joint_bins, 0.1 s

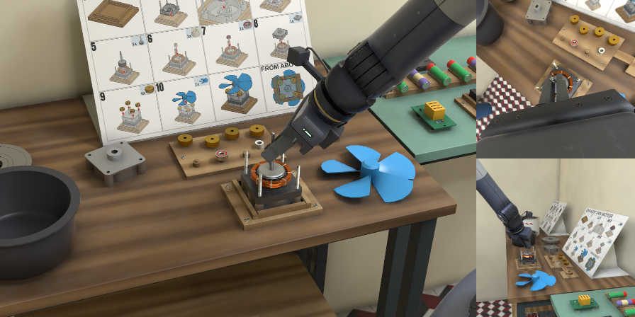R joints 16 26 116 81 20 74, 502 -49 99, 61 18 -77, 28 -96 0, 7. Torso joints 460. Base. Camera -61 797 772, 49 -66 -56, -80 -60 1

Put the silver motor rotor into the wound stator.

128 129 129 132 128 123 1 128 128 128 128
